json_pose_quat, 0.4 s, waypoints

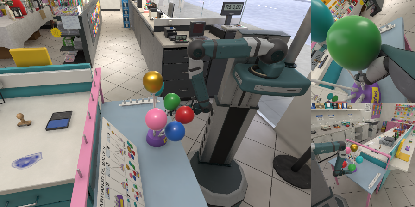R 78 -459 -2, 57 -81 -16, -80 -49 -35, 13, tips 15 27 125, 15 66 126, 7 43 70. Base. Camera 878 -467 673, -80 -7 -60, -10 99 3
{"arm": {"position": [0.078, -0.459, -0.002], "rotation": [0.190, 0.602, -0.466, 0.620], "gripper": 0.013, "thumb": [0.015, 0.027, 0.125], "index": [0.015, 0.066, 0.126], "middle": [0.007, 0.043, 0.070]}, "base": [0.000, 0.000, 0.000]}

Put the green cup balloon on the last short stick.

{"arm": {"position": [0.077, -0.456, -0.004], "gripper": 0.016, "thumb": [0.015, 0.021, 0.125], "index": [0.015, 0.072, 0.126], "middle": [0.007, 0.044, 0.074]}}
